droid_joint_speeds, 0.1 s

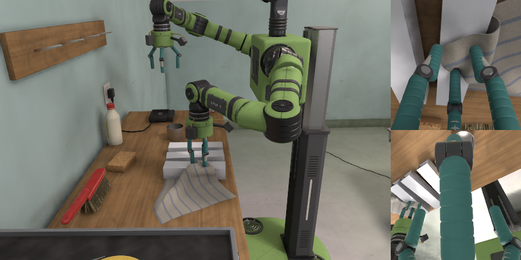R joints 111 10 -84 75 -73 104 -112, 476 2 294, 0 0 -100, 0 -100 0, 102. L joints 25 73 -30 131 76 -98 82, 341 307 55, 0 0 -100, -55 84 0, 37. Torso joints 699. Camera 324 1224 519, 3 -93 -36, -100 -2 -3

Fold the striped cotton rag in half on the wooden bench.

[0.00, 0.00, 0.00, 0.00, 0.00, 0.00, 0.00, 0.00, -0.01, -0.01, -0.01, 0.00, -0.02, 0.01, 0.01, 0.55, 0.000]
